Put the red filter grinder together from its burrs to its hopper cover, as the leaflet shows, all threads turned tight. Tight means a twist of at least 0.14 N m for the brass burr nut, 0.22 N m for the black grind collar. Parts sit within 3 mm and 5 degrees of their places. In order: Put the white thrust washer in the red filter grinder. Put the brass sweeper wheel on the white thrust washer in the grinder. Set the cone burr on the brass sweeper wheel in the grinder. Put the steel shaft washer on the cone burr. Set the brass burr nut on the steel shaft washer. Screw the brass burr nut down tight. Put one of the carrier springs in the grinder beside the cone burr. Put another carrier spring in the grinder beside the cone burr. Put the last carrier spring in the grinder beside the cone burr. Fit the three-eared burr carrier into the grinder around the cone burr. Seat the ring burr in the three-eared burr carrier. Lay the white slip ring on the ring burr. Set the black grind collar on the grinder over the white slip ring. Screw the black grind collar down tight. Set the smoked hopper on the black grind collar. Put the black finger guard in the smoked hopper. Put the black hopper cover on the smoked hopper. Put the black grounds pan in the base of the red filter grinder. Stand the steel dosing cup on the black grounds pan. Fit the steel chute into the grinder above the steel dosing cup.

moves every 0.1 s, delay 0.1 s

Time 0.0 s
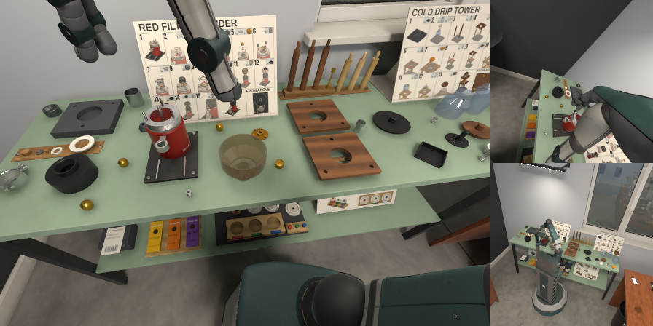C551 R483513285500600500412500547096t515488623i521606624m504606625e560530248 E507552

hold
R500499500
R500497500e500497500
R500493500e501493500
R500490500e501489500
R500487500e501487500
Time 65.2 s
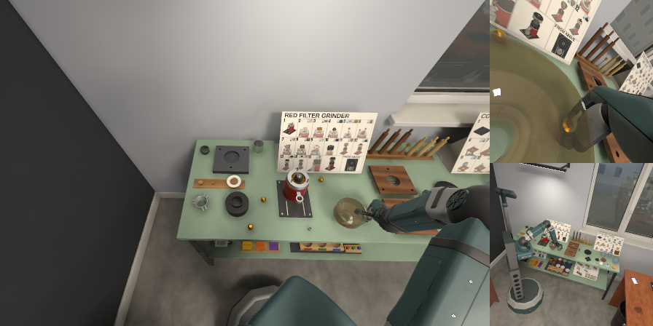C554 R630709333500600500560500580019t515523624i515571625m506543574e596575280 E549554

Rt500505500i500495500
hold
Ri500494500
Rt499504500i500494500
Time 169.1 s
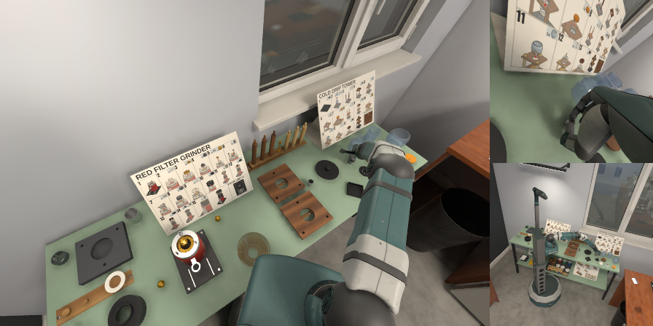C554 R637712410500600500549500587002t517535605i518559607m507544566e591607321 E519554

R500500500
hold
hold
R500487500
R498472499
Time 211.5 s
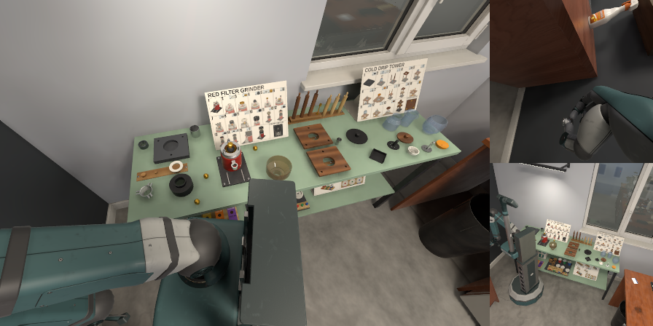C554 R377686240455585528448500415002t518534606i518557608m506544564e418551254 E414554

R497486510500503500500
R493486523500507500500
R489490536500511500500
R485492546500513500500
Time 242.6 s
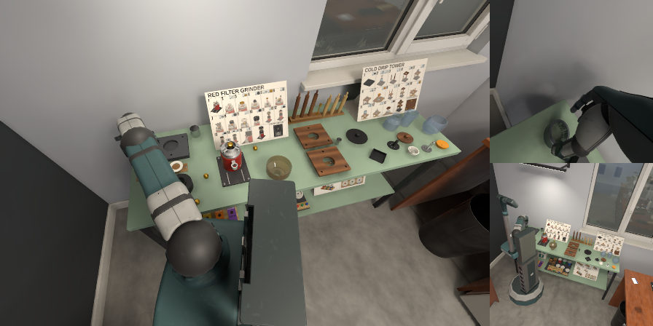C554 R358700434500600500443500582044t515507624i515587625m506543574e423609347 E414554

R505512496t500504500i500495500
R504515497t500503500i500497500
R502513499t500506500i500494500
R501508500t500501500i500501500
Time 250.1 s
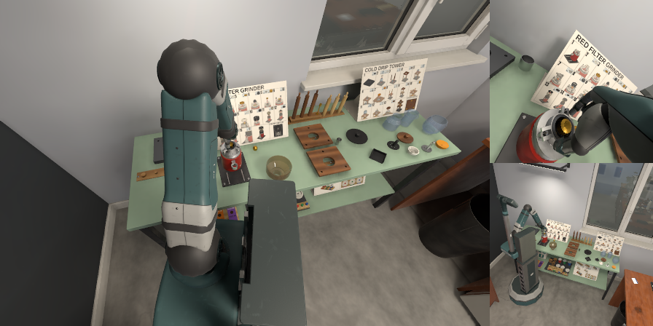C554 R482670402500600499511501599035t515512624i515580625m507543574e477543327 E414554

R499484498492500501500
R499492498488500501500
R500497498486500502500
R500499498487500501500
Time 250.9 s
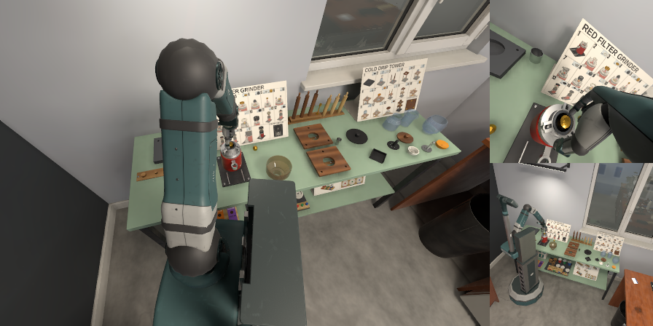C554 R481667400497597475510525596035t515512624i515580625m507543574e477543326 E414554

R500507500500500500500
R500501500
R500494500
R500489500
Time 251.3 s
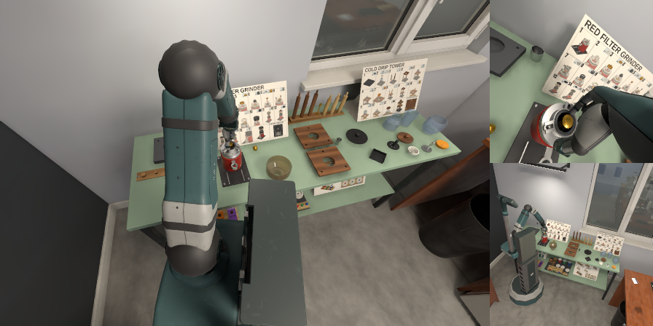C554 R481669400497597475510525596035t515512624i515581625m507543574e477544328 E414554

R500487499
R500488500
R500493500
hold
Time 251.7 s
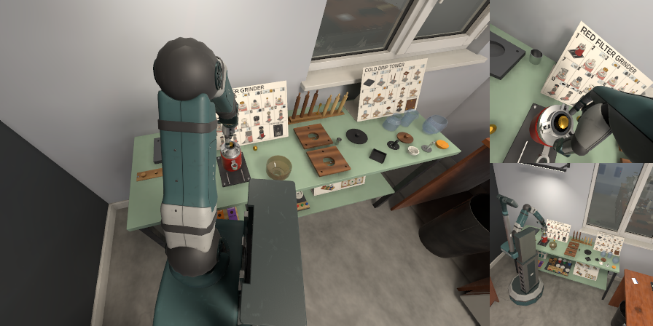C554 R481664400498597476510525596035t515512624i515581625m507543574e477542325 E414554

R500499500
hold
hold
hold
R500493500
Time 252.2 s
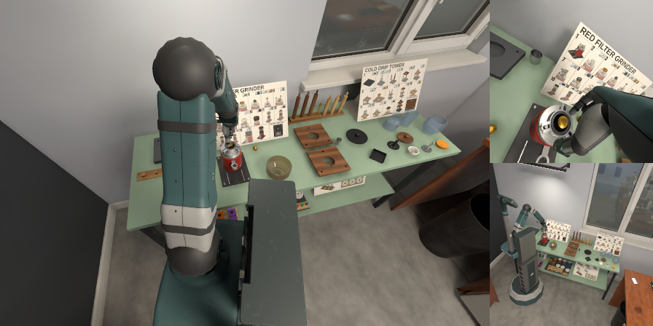C554 R481663400497597475510525596035t515512624i515581625m507543574e477542324 E414554

R500485500
R500482500
R500484500
R500491500
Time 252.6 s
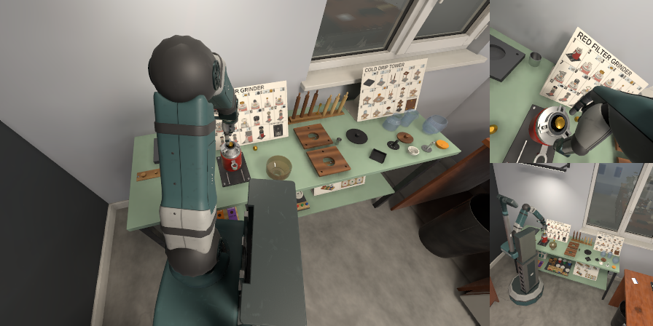C554 R481658400498597475510525596035t515512624i515581625m507543574e477540321 E414554

R500497500
hold
hold
R499500500 B499500500
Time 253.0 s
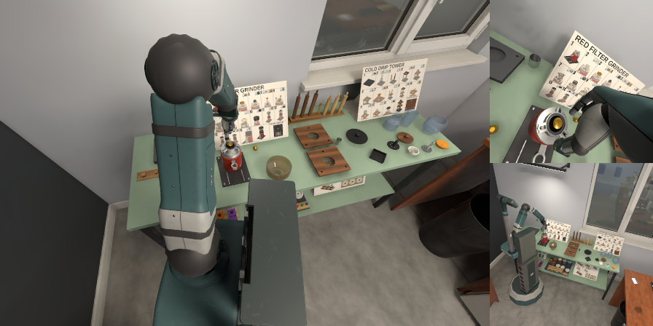C554 R482656400498597475510525596035t515512624i515581625m507543574e477539320 E414554

B491500505
B477500514
B462499523
B452499530
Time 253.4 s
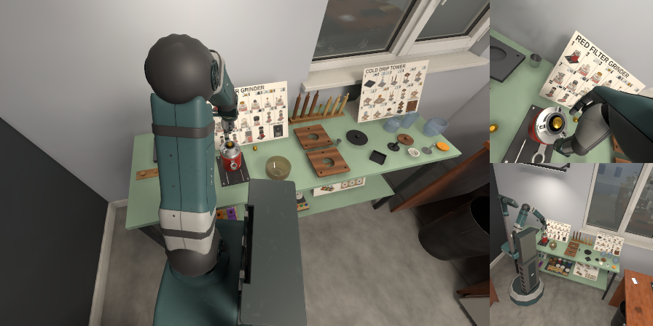C554 R482656400498597475510525596035t515512624i515581625m507543574e478539320 E414554

R500500500 B446498534
B445498534
B451499530
B462499523
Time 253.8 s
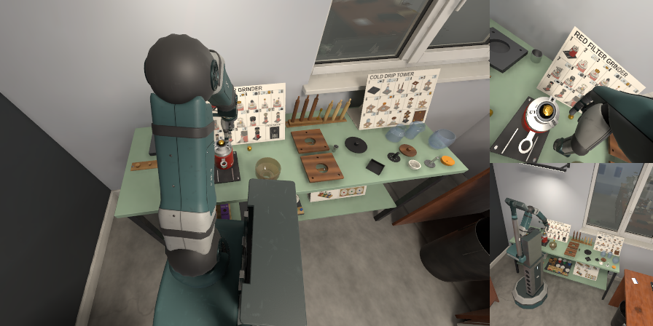C554 R481656400497597475510525596035t515512624i515581625m507543574e476539320 E414554

B476500515
R498500500
hold
hold
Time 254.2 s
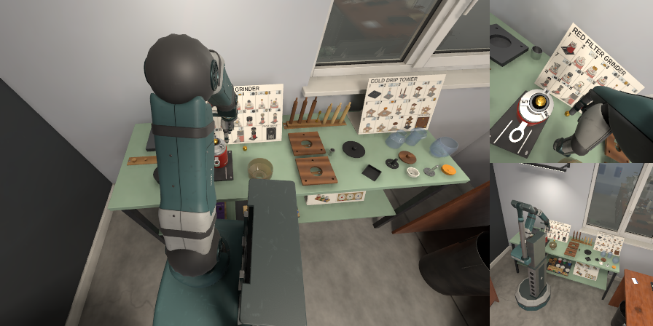C554 R481656400497597475510525596035t515512624i515581625m507543574e476539320 E414554

hold
hold
hold
hold
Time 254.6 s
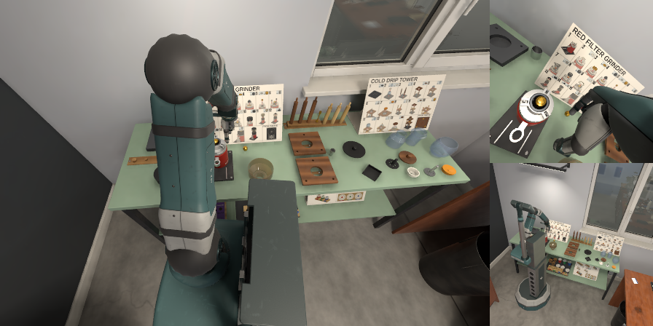C554 R481656400497597475510525596035t515512624i515581625m507543574e476539320 E414554

hold
hold
R492494501501497499500
R482489502502493498500t500494500i500506500
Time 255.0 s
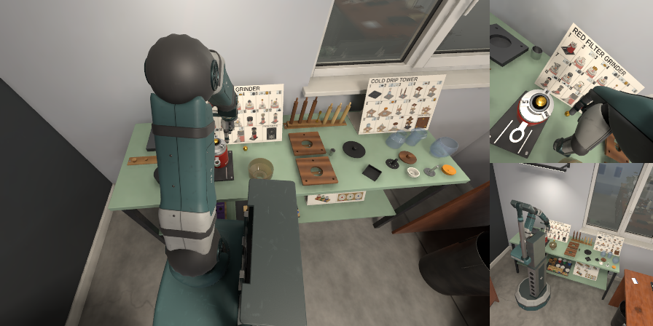C554 R481656400497597475510525596035t515512624i515581625m507543574e476539320 E414554

R472495503503488498500t500485500i500516500
R464504504503485497500
R460510506504484497500
R458514505505483497500
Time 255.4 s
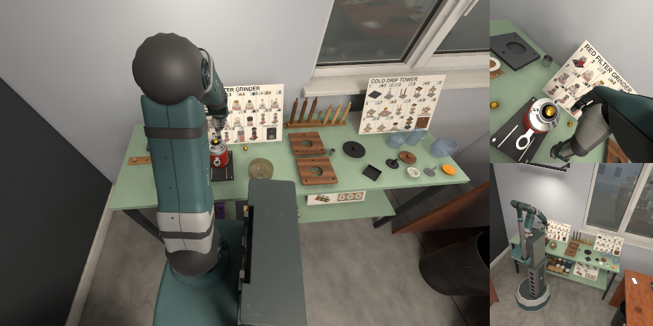C554 R471654402505598479495521598053t515501625i515594626m507543574e472538319 E414554

R457516504505483497500
R456517505505484497500
R455519505506484497500
R455521504506483497500
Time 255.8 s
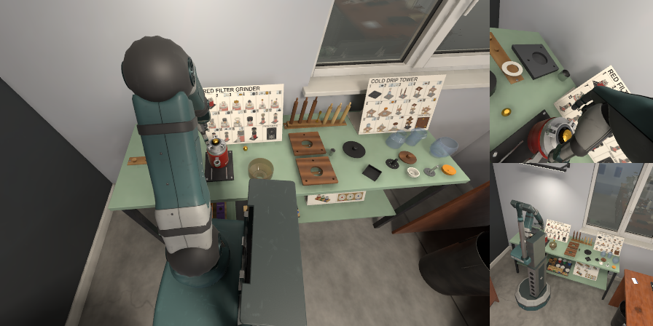C554 R454661405514598489471515595058t515497624i515596625m507543574e466541324 E414554

R455521504506483497500
R454522505506484497500
R454523505507484497500
R453524504507484497500
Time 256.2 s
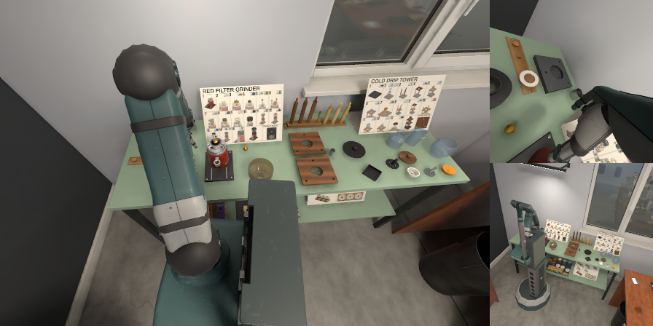C554 R435670407520598501449509585058t515497624i515596625m507543574e457547330 E414554

R452525504507484497500
R452527504507484497500
R453529504508484498500
R454531504508485498500
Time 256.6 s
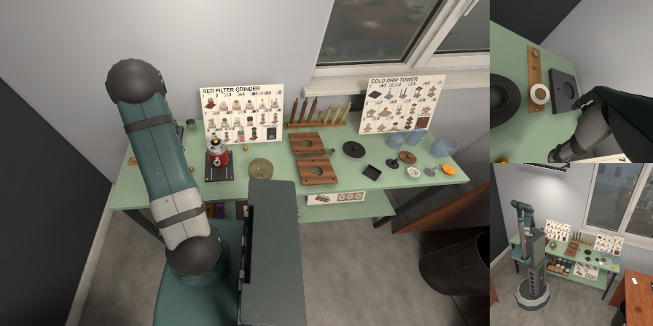C554 R416681410523596516430505571058t515497624i515596625m507543574e447556337 E414554

R456533504507486498500
R460533503506488498500
R472530502505492499500
R484525501503495500500
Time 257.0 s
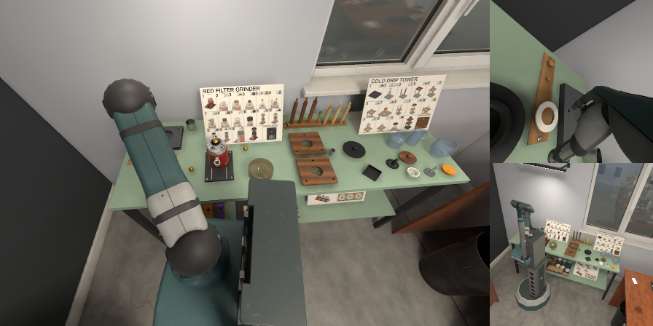C554 R398695413522593530417501555058t515497624i515596625m507543574e436570342 E414554

R492514500
R497505499
hold
hold
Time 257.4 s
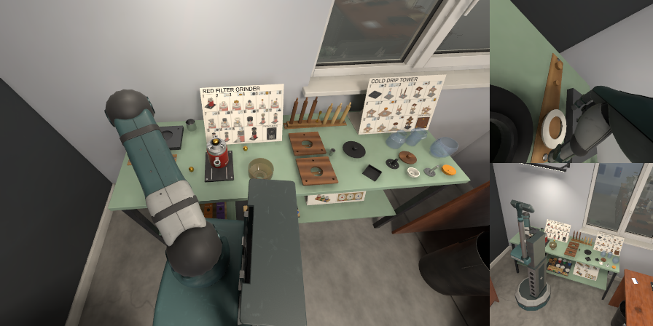C554 R393702413521592534415500552058t515497624i515596625m507543574e432577344 E414554

R501506499t500501500i500499500
R503512499t500504501i500496501m500500499
R503515499t500503500i500497500m500500501
R502513499500500500500t500503500i500497500m500500499
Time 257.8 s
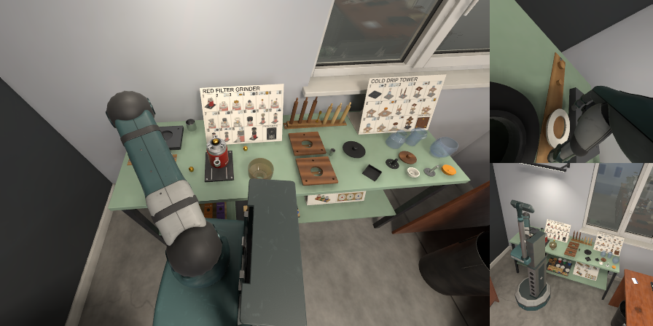C554 R394704413521592534415500552056t515498625i515595626m507543574e432578345 E414554

R501508500t500502500i500498500m500500498
Rt500498500i500501500m500500501
R500500500t500499500i500501500m500500501
Rt500503500i500497500
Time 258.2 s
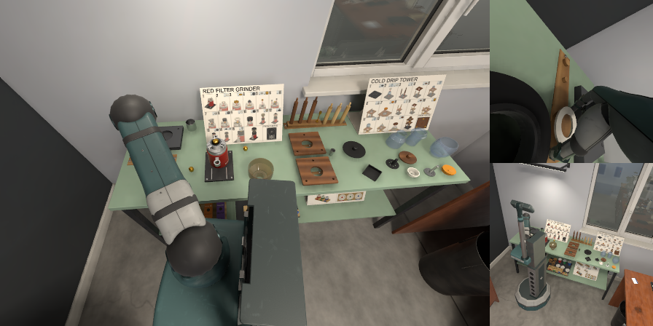C554 R394708413521592534415500552053t515500625i515593626m507543573e432581346 E414554

Rt500503500i500497500
Rt500503500i500497500
Rt500503500i500497500
hold
Ri500497500
Rt500503500i500497500
Ri500497500
Ri500497500
Rt500503500i500497500
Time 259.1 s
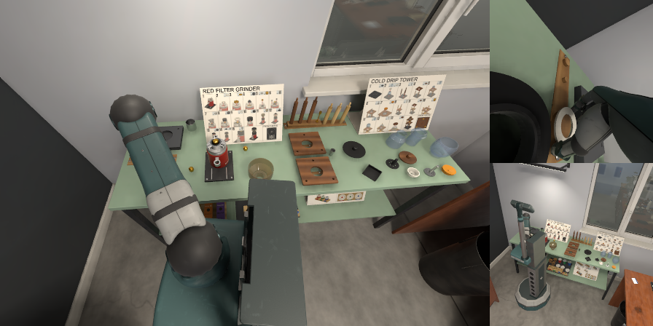C554 R394708412521592534415500552043t515506625i515586626m507543574e432581346 E414554

Rt500499500i500500499
Rt500502500i500498500m500500498
Rm500500497
Rt500504500i500496500m500500497
Rm500500497
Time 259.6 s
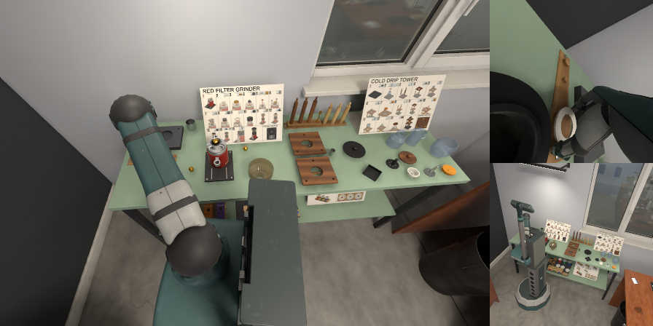C554 R394708412521592534415500552043t515507625i515585626m507543572e432581346 E414554

Ri500497500m500500497
Rt500504500i500497500
R500498500
R501487500
R503474500500501500500
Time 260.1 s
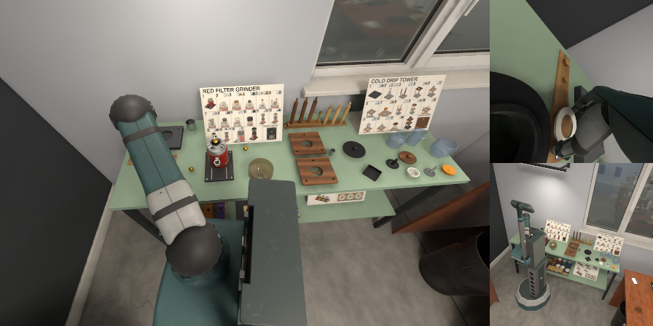C554 R394708412521592534415500552042t515507625i515585625m507543569e432581346 E414554

R511463499500502500500
R520458498500503500500
R530459498500505500500
R537463498500506500500
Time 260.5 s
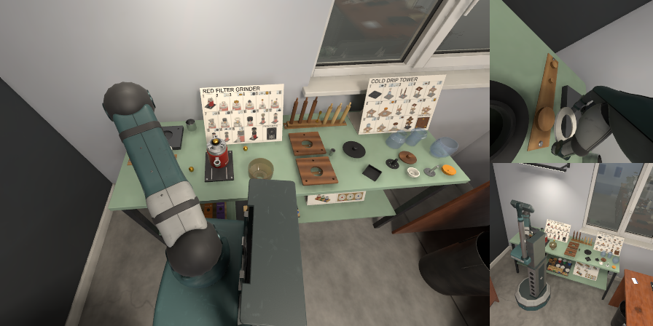C554 R399693412522592534416500554042t515507625i515585625m507543568e436569341 E414554

R542468498500507500500
R546471497499508500500
R548474497499509500500
R549476498499509500500
